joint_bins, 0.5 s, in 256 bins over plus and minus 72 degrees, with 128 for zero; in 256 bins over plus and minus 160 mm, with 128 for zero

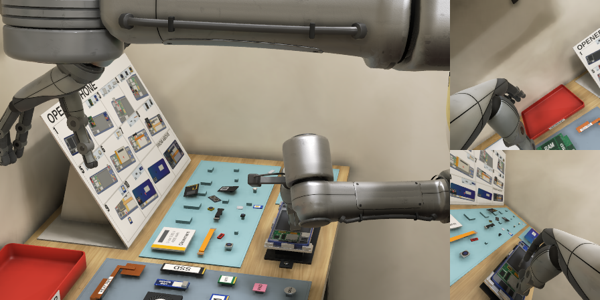R joints -13 12 -26 113 -42 -105 96, 370 -348 68, 4 -18 -98, 17 -97 19, 9, tips 17 32 123, 18 68 124, 7 47 80, -11 43 71. L joints 89 32 -83 85 -123 70 -101, 673 -26 310, 0 0 -100, -100 0 0, 104, tips 9 10 133, 25 -112 135, 6 -113 135, -11 -113 131. Torso joints 882. Base. Camera 195 876 736, 22 -89 -39, -97 -23 -2

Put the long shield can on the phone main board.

128 137 142 140 156 134 113 0 129 132 127 128 124 127 128 128 128 128 128 128 128 128 128 128 128 128 128 255 128 128 128 128 128 128 128 128 128 128 128 128 128 128 128 128
